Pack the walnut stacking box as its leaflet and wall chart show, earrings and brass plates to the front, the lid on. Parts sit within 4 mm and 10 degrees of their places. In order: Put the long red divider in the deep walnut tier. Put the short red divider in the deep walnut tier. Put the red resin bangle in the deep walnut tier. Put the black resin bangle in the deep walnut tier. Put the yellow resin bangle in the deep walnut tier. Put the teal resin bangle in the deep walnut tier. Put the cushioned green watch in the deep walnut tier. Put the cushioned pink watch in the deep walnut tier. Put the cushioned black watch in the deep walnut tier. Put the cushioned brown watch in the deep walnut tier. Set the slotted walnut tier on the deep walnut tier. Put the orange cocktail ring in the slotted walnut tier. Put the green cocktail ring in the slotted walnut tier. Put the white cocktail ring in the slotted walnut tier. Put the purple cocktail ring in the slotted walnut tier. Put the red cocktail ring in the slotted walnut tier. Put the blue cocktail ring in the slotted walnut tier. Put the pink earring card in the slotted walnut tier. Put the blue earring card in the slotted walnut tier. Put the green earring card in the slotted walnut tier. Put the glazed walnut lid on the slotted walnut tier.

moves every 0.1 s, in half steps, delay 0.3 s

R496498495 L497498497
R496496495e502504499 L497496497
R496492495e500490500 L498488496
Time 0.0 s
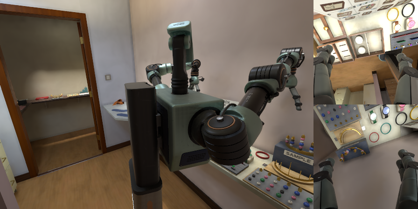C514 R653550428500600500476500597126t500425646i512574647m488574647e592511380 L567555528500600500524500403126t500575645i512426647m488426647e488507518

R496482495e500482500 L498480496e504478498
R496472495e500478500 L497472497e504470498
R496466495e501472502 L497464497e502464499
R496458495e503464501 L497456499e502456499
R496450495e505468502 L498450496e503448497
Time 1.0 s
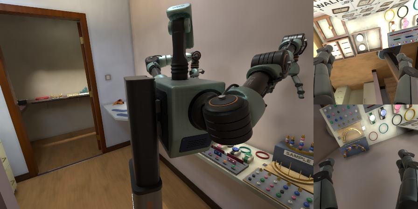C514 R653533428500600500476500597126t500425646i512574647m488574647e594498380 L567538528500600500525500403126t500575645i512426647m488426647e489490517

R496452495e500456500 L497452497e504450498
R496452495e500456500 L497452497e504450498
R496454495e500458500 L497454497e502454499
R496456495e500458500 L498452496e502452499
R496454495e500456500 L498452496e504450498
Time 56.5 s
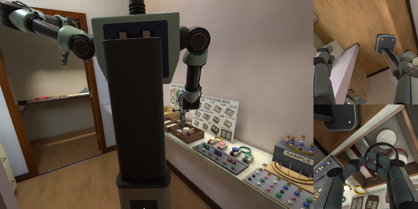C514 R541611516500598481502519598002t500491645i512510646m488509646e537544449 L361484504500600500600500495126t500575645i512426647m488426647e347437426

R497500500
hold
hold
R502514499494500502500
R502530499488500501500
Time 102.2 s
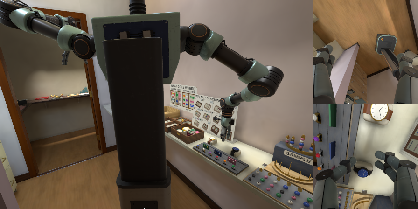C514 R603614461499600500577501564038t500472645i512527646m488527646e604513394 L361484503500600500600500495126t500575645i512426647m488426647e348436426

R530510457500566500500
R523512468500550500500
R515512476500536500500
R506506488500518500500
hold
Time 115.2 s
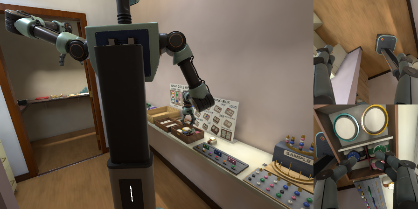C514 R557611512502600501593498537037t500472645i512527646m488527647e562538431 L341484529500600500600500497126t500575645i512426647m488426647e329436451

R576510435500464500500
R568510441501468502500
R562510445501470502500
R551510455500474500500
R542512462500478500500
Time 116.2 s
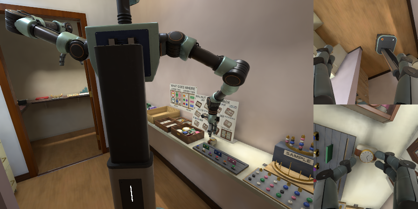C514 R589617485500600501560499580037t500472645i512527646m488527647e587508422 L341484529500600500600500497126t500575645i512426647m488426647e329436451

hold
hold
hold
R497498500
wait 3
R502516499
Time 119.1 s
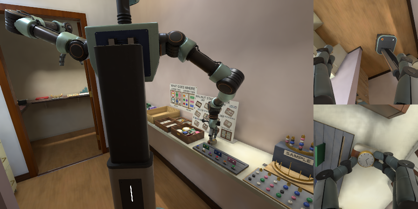C514 R589624484500600501560499580032t500474645i512523646m488523646e581518422 L341484529500600500600500497126t500575645i512426647m488426647e329436451

R486440505i500494499
R459434512498500501500
R430436523498502501500
R411448530498502501500m500494499
R408464533498502501500
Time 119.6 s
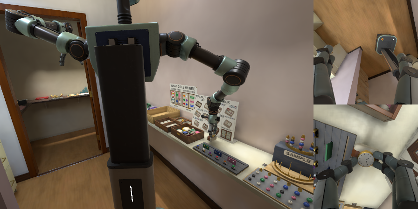C514 R586613486500600500560500580030t500475645i512522646m488522646e590505424 L341484529500600500600500497126t500575645i512426647m488426647e329436451

R409478531498502501500
R417490528498502501500
R430498523498502501500
R443504520
R459510512
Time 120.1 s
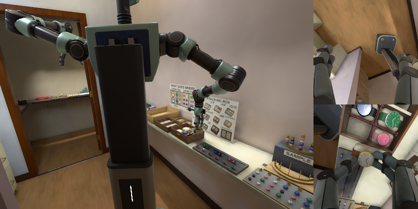C514 R560605495499600498561502579030t500475645i512522646m488522646e579520422 L341484529500600500600500497126t500575645i512426647m488426647e329436451

R475514506
R490510503
hold
R502498499501502502500
hold
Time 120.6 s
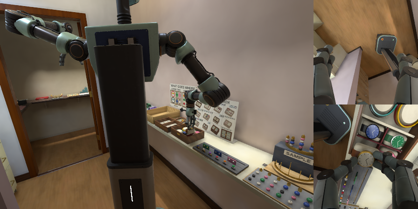C514 R552607498499600498562502579030t500475645i512522646m488522646e565533422 L341484529500600500600500497126t500575645i512426647m488426647e329436451

R500498497500500500500
hold
hold
R500512500
R500526500
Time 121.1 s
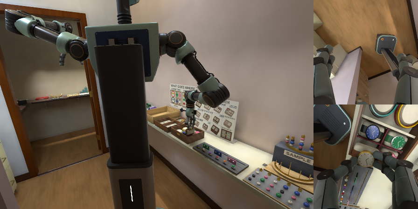C514 R552607498499600498562502578030t500475645i512522646m488522646e565533422 L341484529500600500600500497126t500575645i512426647m488426647e329436451

R502540499
R502548499499500498500
R500546497
R499538498
R500526497
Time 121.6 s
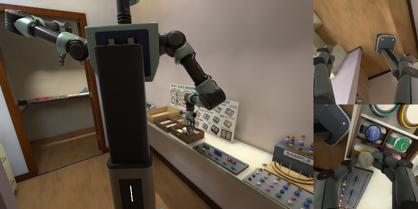C514 R552617498499600497562503578030t500475645i512522646m488522646e559538423 L341484529500600500600500497126t500575645i512426647m488426647e329436451

R500518497
hold
R502502499
hold
hold
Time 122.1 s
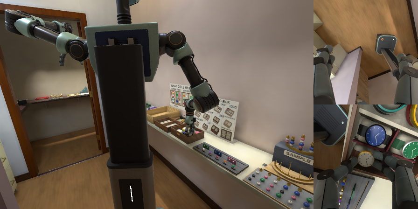C514 R552622498500600497562502578030t500475645i512522646m488522646e554540424 L341484529500600500600500497126t500575645i512426647m488426647e329436451

Rt500506499i500496499m500496499
Rt500502500i500499500m500499500
Rt500499500i500501500m500501500
Rt500498500i500502500m500502500
Ri500503500m500503500
Rm500502500
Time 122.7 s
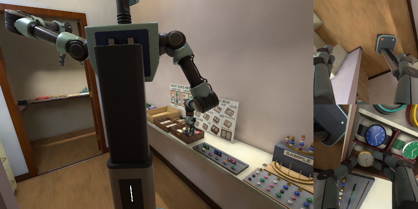C514 R552622498500600497562502578032t500473645i512523646m488522647e554540424 L341484529500600500600500497126t500575645i512426647m488426647e329436451

R500498497
R500490497m500501500
R502478499
R502464499t500501500i500502500m500502500
R500454497t500501500m500502500
R500450497t500499500
R500452497t500499500
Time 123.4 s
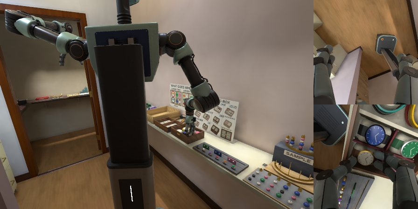C514 R552619498500600498562502578036t500472645i512525646m488525646e556539423 L341484529500600500600500497126t500575645i512426647m488426647e329436451

R503460498
R502470499
R502482499
hold
hold
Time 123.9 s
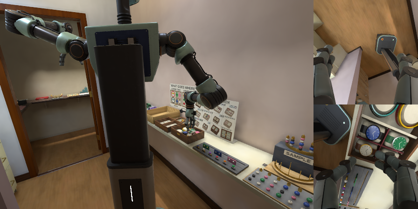C514 R552607498500600498562502578038t500472645i512527646m488527646e564534422 L341484529500600500600500497126t500575645i512426647m488426647e329436451

hold
R492500513500498500500t500505500i500496500m500495500
R484502529500494500500
R476504549503486500500t500505500i500496500m500495500
R470506564502478499500t500505500i500496500m500496500
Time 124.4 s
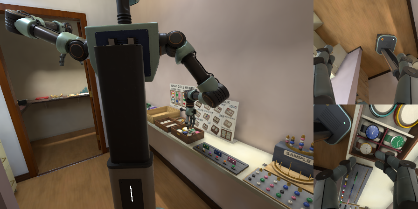C514 R551606500500600497561502579034t500474645i512525646m488525646e563535423 L341484529500600500600500497126t500575645i512426647m488426647e329436451

R459508579502468499500t500501500i500499500m500500501
R452508590503460498500t500503499i500498499m500497499
R451506595504454499500t500501500i500497500m500498500
R454506593504450499500t500503499i500499500m500497499
R455508595504448499500t500505499i500497500m500496499
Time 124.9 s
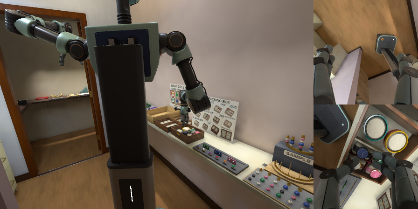C514 R542608518500600499541501591025t500479645i512522646m488521647e543548439 L341484529500600500600500497126t500575645i512426647m488426647e329436451

R452508597506446501500t500500501i500499500m500500501
R452508594506444501500t500501500i500499500m500499500
R455510592506444501500t500497501i500500501m500502501
R458510585506448501500m500501500
R462510577506452501500
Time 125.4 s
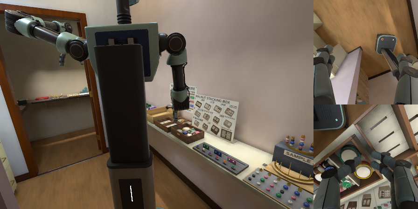C514 R528611547499600503489497599020t500482645i512519646m488518646e526549463 L341484529500600500600500497126t500575645i512426647m488426647e328437451

R469512562504460502500
R478512551504468502500
R486512535503478500500
R493512520503486500500
R496508508
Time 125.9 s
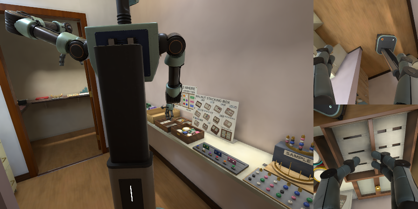C514 R519615565497600505453494588022t500480645i512519647m488519647e520542482 L341484529500600500600500497126t500575645i512426647m488426647e328437451

R500502500501498502500
hold
hold
hold
hold
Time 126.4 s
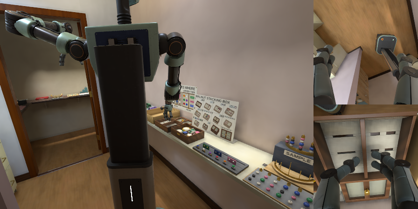C514 R518616567496600505449493586022t500480645i512519647m488519647e519540486 L341484529500600500600500497126t500575645i512426647m488426647e328437451

R503498498
hold
R503498498
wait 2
R503512498
R503526498
R503532498
R503532498
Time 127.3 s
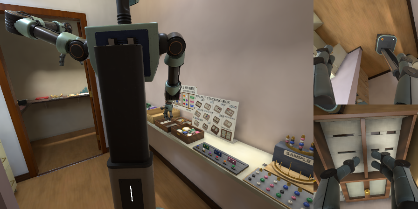C514 R518618567496600505449493586022t500480645i512519647m488519647e520540486 L341484529500600500600500497126t500575645i512426647m488426647e328437451

R503524498
R502514499
R500506497
hold
hold
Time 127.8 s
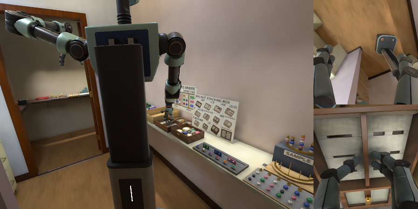C514 R518625567496600505449493586022t500480645i512519647m488519647e520539489 L341484529500600500600500497126t500575645i512426647m488426647e328437451

hold
Rt500505500i500494500m500495500
hold
Rt500505500i500494500m500495500
Rt500505500i500494500m500495500
Rt500505500i500494500m500495500
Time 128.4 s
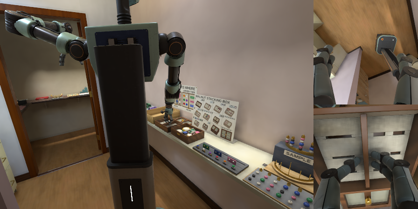C514 R518625567496600506449493586016t500483646i512515647m488516647e520539489 L341484529500600500600500497126t500575645i512426647m488426647e328437451

Rt500505500i500497500m500495500
Rt500501500i500497499m500499500
Rt500511495i500489495m500491496
Rt500522488i500481491m500483492
Rt500529482i500475487m500477488
R503492498
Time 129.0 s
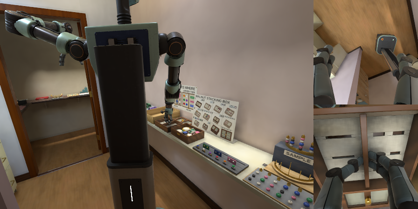C514 R518625567496600506449493586007t500487646i512511648m488512647e520539489 L341484529500600500600500497126t500575645i512426647m488426647e328437451

R503480498
R502460499
R500442500
R506426491
R517420473
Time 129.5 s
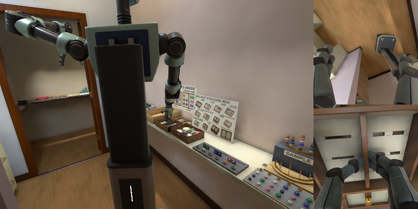C514 R519623567496600505449493586004t500490645i512510647m488510646e520540487 L341484530500600500600500497126t500575645i512426647m488426647e328437451

R534430451
R548444433
R557460422499502498500
R559472418
R558480416
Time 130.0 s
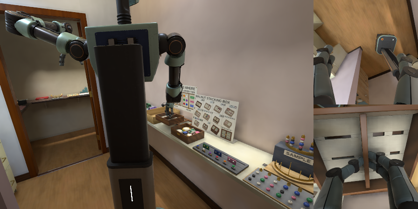C514 R523605560496600506449493586003t500490645i512510647m488510646e524546474 L340484530500600500600500497126t500575645i512426647m488426647e328437451

R558484413500502500500
R559490415
R558494416
R552498422498502501500
R548502430
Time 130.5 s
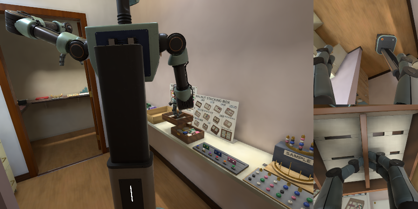C514 R538600538497600506450493586003t500490645i512510647m488510646e542548452 L341484529500600500600500497126t500575645i512426647m488426647e328437451

R539512445
R526524464
R513528481
R504526492
R499518496
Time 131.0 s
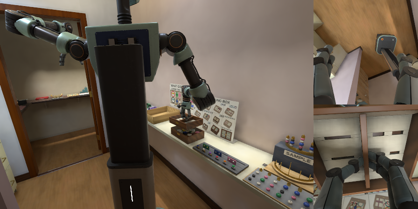C514 R551602520497600505451494587003t500490645i512510647m488510646e558541437 L341484529500600500600500497126t500575645i512426647m488426647e329436451

R499506498
hold
hold
hold
R500498497501500502500
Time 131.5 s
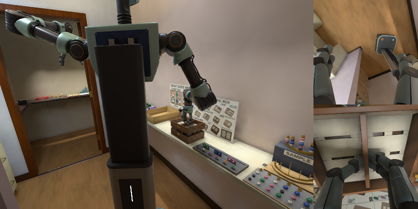C514 R551607519497600505451494587003t500490645i512510647m488510646e557542436 L341484529500600500600500497126t500575645i512426647m488426647e328436451

R500502497504502502500
R502506499505502504500
R502508499
R500508497
R500508497
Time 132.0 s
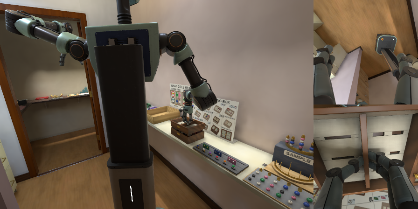C514 R551608519496600507452492587003t500490645i512510647m488510646e557541435 L341484529500600500600500497126t500575645i512426647m488426647e328436451

R500508497
R499506498
hold
hold
R502496499t500526484i500475487m500477488
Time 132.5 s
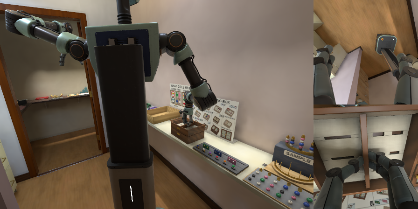C514 R552611519495600508452491587003t500490644i512510647m488510646e556542435 L341484529500600500600500497126t500575645i512426647m488426647e328436451

hold
hold
hold
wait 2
R499500498t500517492i500485493m500486494
Rt500503499i500497499m500497499
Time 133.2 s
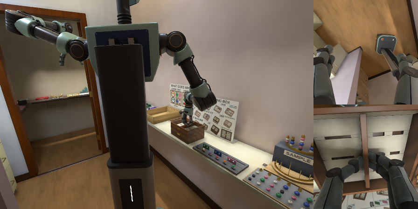C514 R552612519495600508452491587003t500490645i512510647m488510646e556542435 L341484529500600500600500497126t500575645i512426647m488426647e329436451

Rt500499500i500501500m500501500
R500500497t500498500i500503500m500503500
Rt500497500i500503500m500504500
Rt500494500i500508500m500506500
Rt500493500m500506500
Rt500496500i500505500
Rt500498500
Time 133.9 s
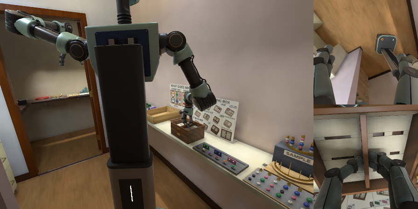C514 R552612519495600508452491587013t500485645i512514647m488515647e556542435 L341484529500600500600500497126t500575645i512426647m488426647e329436451

hold
R502494499
R502486499
R500474497
R500460497
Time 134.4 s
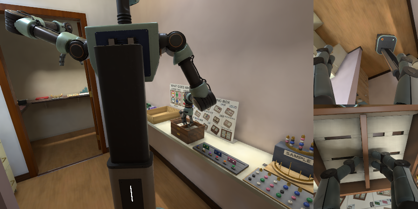C514 R552611519495600508452491587022t500480645i512519647m488519647e556542435 L341484529500600500600500497126t500575645i512426647m488426647e328436451

R502452499
R500452497
R500458497
R502470499
R502480499
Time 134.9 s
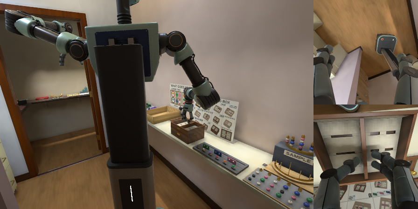C514 R551600519495600508452490587022t500480645i512519647m488519647e562539435 L341484529500600500600500497126t500575645i512426647m488426647e329436451

R502488499
hold
hold
hold
B498501493
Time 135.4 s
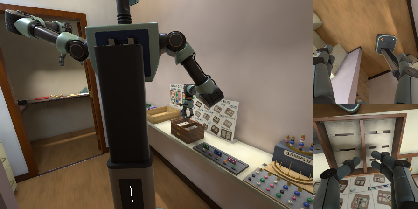C514 R552597519495600508452491587022t500480645i512519647m488519647e565537435 L341484529500600500600500497126t500575645i512426647m488426647e329436451

B495504477
B491508459
B488511447
B485512439
B485513436
B487512442
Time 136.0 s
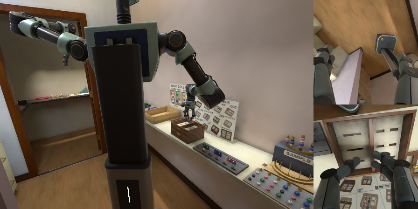C514 R557597509495600508460491591022t500480645i512519647m488519647e562537421 L348484537500600500599500489126t500575645i512426647m488426647e328437462

B490509453
B493505470
B497502487
hold
hold
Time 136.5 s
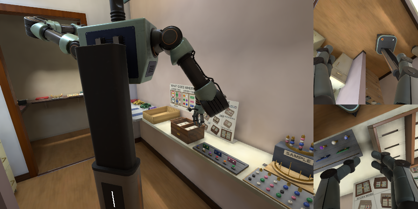C514 R564596480497600509479490597022t500480645i512519647m488519647e552537396 L365484551500600500595500468126t500575645i512426647m488426647e331436480

hold
hold
R498498496
hold
hold
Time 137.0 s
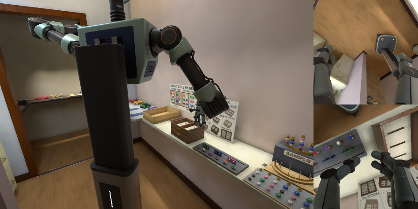C514 R564597479497600509480491598022t500480645i512519647m488519647e552537396 L366484552500600500595500468126t500575645i512426647m488426647e331436481

hold
R502500497i500498499m500499500
R506504485500496500500t500502500i500497499m500498500
R512508467500490500500t500511496i500490497m500491497
R521512448500478500500t500502500i500498500m500498500
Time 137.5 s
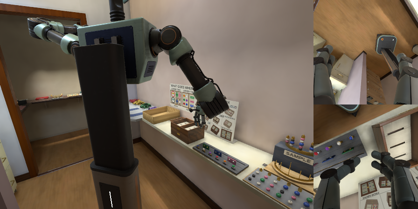C514 R564597479497600509480491598022t500480645i512519647m488519647e552537395 L366484551500600500595500468126t500575645i512426647m488426647e331436481

R528516433500464500500t500511496i500491497m500491497
R533520422500446500500t500498502i500501501m500500501
R536522415498434499500t500504499i500496499m500496499
R538522416498430499500t500495503i500504502m500503502
R534520421500430500500i500503501
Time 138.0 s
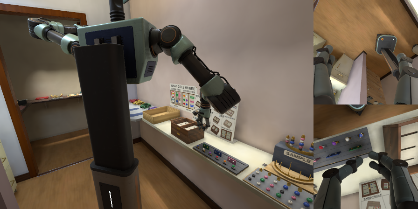C514 R570601465495600508454491588005t500489643i512511645m488511645e563523384 L366484551500600500595500468126t500575645i512426647m488426647e331436481

R532518424500430500500
R530518427498430499500
R531520426500428497500
R530520427500428497500
R530520427500428497500
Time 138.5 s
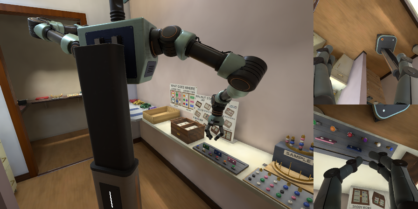C514 R578606446493600503413492548012t500485646i512514646m488514647e576501379 L366484551500600500595500468126t500575645i512426647m488426647e331436481

R529520432500430500500
R528522433500430500500
R528526433500430497500
R520526443500440497500
R516524452501450498500
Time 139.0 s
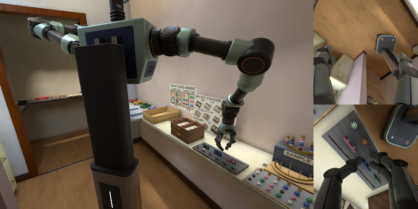C514 R587612427494600499402493484013t500484646i512514646m488514647e580491380 L366484551500600500595500468126t500575645i512426647m488426647e331436481

R512522467501466498500
R508520479500478500500
R503512492
hold
hold
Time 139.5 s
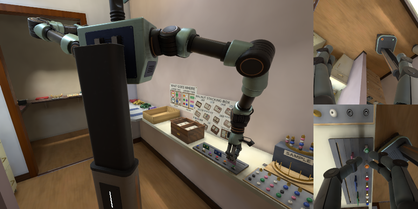C514 R592619415496600497418495443013t500484646i512514646m488514647e575496375 L366484551500600500595500468126t500575645i512426647m488426647e331436481

hold
hold
hold
R497500498
hold
hold
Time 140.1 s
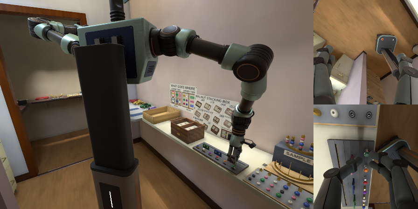C514 R592620415496600497420495441013t500484646i512514646m488514647e574497374 L366484551500600500595500468126t500575645i512426647m488426647e331436481

hold
R501510498498498499500
R501522498498496499500
R498526499
R498524499500498500500
R498518499
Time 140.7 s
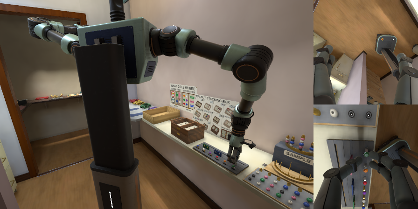C514 R592622414496600496420494440013t500484646i512514646m488514647e571502373 L366484551500600500595500468126t500575645i512426647m488426647e331436481

R500512500
hold
R498502499
R498500499
hold
